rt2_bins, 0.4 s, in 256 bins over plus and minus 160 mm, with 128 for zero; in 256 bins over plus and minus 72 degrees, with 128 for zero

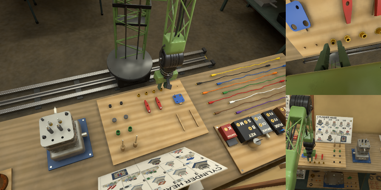R 776 160 38, 0 0 -100, 31 -95 0, 24. Base. Camera 1339 -40 864, -53 9 -85, 4 100 9

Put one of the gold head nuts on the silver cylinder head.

0 128 128 112 128 128 128 197 128 128 128
